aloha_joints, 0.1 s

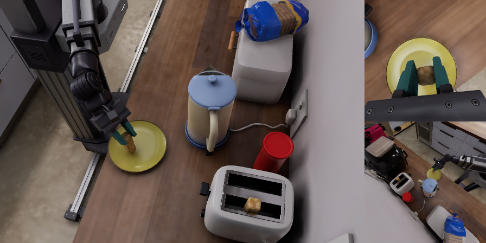R joints 66 27 28 30 -55 -45, 348 -480 100, 61 -36 -71, -51 -86 0, 28. Torso joints 660. Base. Camera 593 -875 878, -10 52 -85, 98 19 0
[1.148, 0.027, 0.028, 0.521, -0.957, -0.782, 0.29, 0.660, 0.000, 0.000, 0.000]

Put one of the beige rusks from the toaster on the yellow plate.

[1.148, 0.026, 0.027, 0.523, -0.955, -0.783, 0.26, 0.655, 0.000, 0.000, 0.000]
